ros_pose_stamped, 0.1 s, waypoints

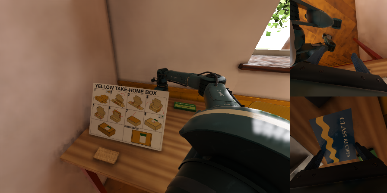R 461 -586 77, 1 0 -100, 13 -99 0, 99. L 200 51 120, -1 0 -100, 100 4 -1, 86. Base. Head -45 33. Camera 92 -63 521, 59 -59 -54, -71 -71 0
right_pose: {position: {x: 0.4612, y: -0.5859, z: 0.0767}, orientation: {x: -0.998, y: -0.065, z: -0.004, w: 0.002}}
right_gripper: {position: 0.0992}
left_pose: {position: {x: 0.1995, y: 0.0508, z: 0.1202}, orientation: {x: -0.693, y: -0.721, z: 0.004, w: 0.004}}
left_gripper: {position: 0.0855}
base: {forward: 0.0000, left: 0.0000, turn_left: 0.000}
head: {pan: -0.785, tilt: 0.575}

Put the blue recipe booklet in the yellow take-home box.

right_pose: {position: {x: 0.4566, y: -0.5582, z: 0.1438}, orientation: {x: -0.998, y: -0.058, z: -0.004, w: 0.002}}
right_gripper: {position: 0.0896}
left_pose: {position: {x: 0.1997, y: 0.0505, z: 0.1205}, orientation: {x: -0.689, y: -0.725, z: 0.005, w: 0.002}}
base: {forward: 0.0004, left: 0.0002, turn_left: -0.001}
head: {pan: -0.782, tilt: 0.576}
